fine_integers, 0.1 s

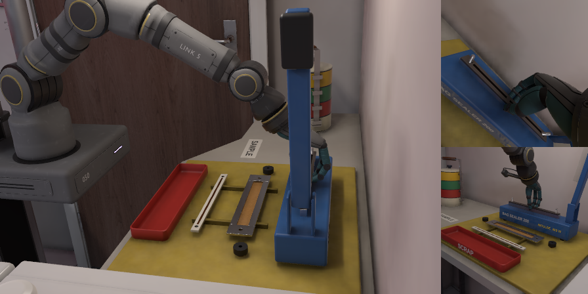R 657 -30 96, 0 0 -100, 100 1 0, 12, tips 13 27 105, 18 52 105, 3 52 106. Base. Camera 716 -824 491, -26 89 -39, 97 25 -7
65650,-2980,9554,22077,22330,-7,1193,1290,2737,10500,1768,5202,10477,306,5178,10580,0,0,0

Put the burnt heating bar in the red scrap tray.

65677,-2995,11363,22086,22322,2,0,1369,3555,10313,1750,4812,10352,330,4708,10399,-3,6,0
